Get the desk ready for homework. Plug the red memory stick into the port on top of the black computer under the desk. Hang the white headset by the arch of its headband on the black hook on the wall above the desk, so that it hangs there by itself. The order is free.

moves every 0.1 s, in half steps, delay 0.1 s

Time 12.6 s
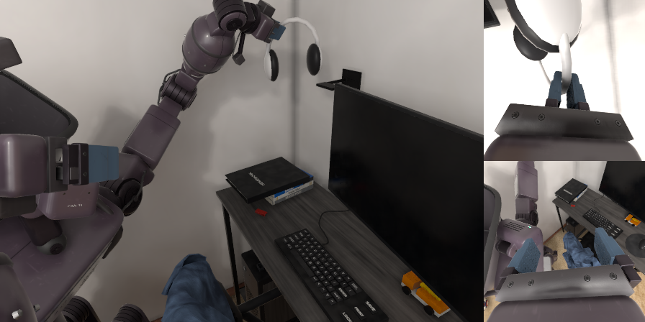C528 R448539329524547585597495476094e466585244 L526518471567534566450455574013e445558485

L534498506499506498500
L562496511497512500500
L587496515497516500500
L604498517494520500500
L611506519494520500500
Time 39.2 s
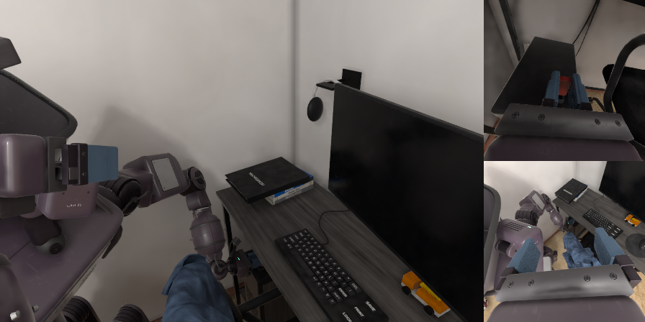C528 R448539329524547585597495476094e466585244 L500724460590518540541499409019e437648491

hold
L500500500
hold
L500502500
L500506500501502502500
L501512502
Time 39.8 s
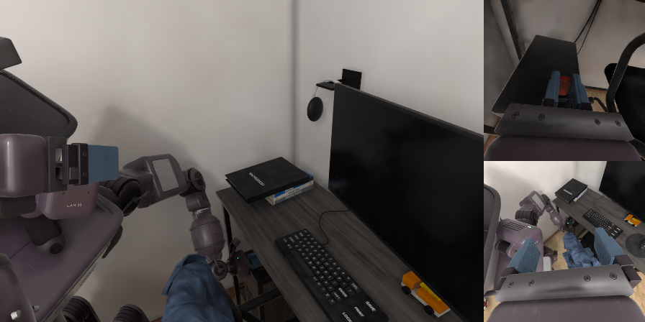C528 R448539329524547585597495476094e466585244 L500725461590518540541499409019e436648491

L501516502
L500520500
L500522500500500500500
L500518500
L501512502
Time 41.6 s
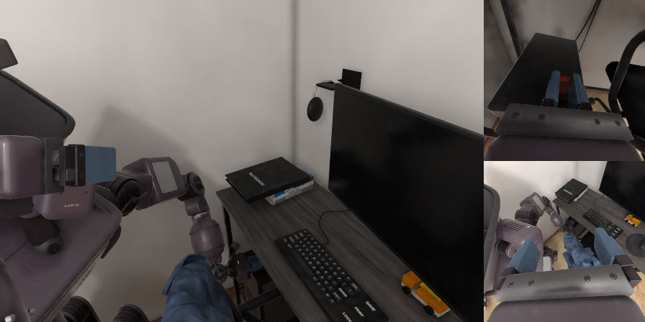C528 R448539329524547585597496476094e466586244 L500728461590516540540500408019e436652489

L503504500
L503500500
L503498500
hold
hold
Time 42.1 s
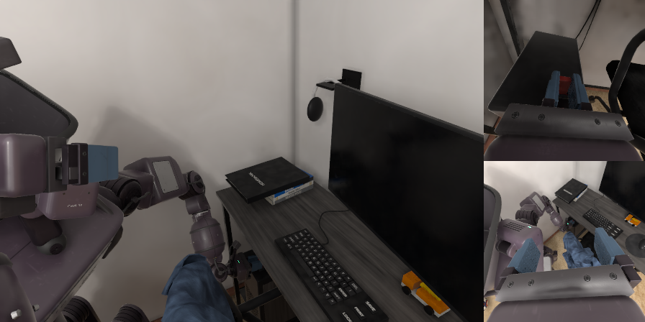C528 R448539329524547585597495476094e466585244 L500728461590519539540500408019e436650490

hold
L500500500500500500500
hold
hold
hold
L500500500500500500522
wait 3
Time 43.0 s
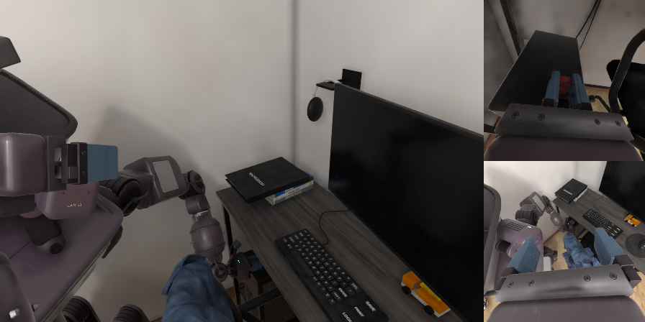C528 R448539329524547585597495476094e466585244 L500728461590519539540500408028e436650490

hold
hold
L497502500
L488500495500500497500
L472496489
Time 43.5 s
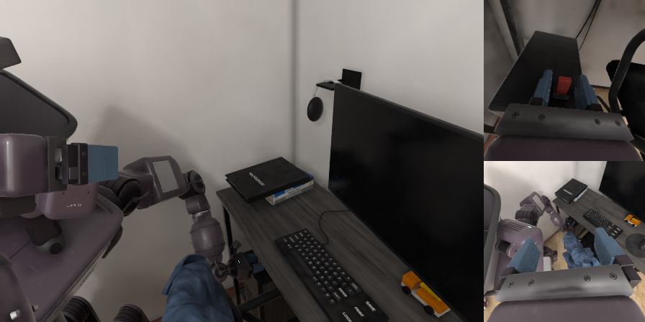C528 R448539329524547585597495476094e466585244 L499728460590518540540500408041e436650490

L452496475
L438494464
L434494454
L440494451
L454496458
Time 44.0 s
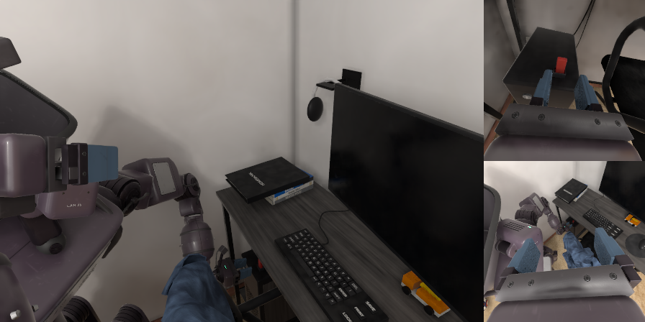C528 R448539329524547585597495476094e466585244 L484726450590518539540500408041e430654490

L467498470
L481500484
hold
hold
hold
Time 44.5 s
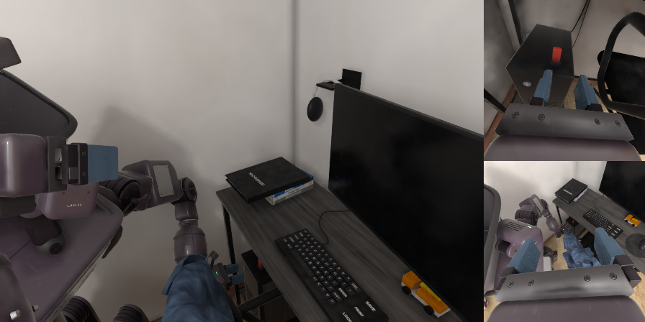C528 R448539329524547585597495476094e466585244 L480726447590518539540500408041e428656489

hold
hold
hold
hold
hold
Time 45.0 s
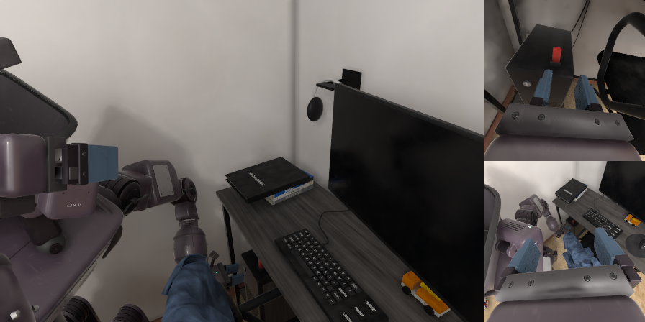C528 R448539329524547585597495476094e466585244 L480726447590518539540500408041e428656489

hold
hold
hold
hold
hold
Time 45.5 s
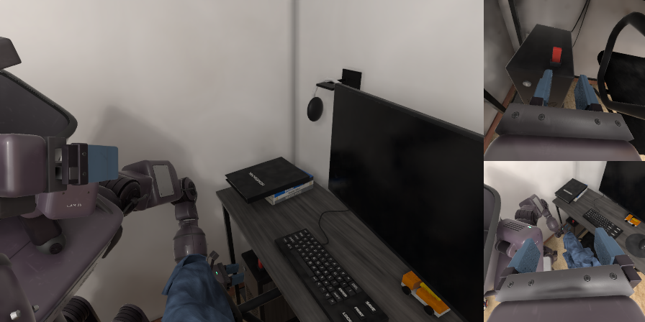C528 R448539329524547585597495476094e466585244 L480726447590518539540500408041e428656489

done
